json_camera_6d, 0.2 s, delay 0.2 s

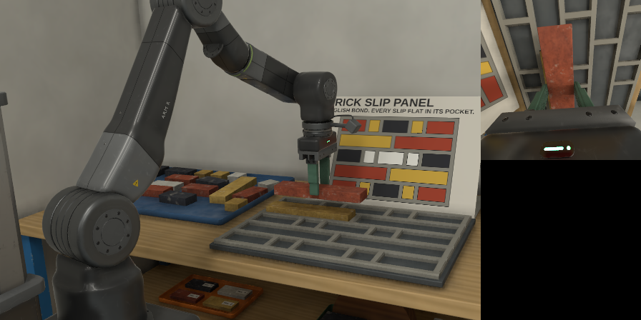R 182 61 1265, 6 98 21, -51 21 -83, 50. Base. Camera 440, -6 -97 -22
{"arm": {"position": [0.182, 0.061, 1.265], "rotation": [0.857, 0.059, -0.512, -0.512, 0.214, -0.832], "gripper": 0.050}, "base": [0.000, 0.000, 0.000]}

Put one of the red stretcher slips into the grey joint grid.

{"arm": {"position": [0.271, 0.065, 1.221], "rotation": [0.856, 0.054, -0.514, -0.513, 0.215, -0.831], "gripper": 0.040}, "base": [0.000, 0.000, 0.000]}
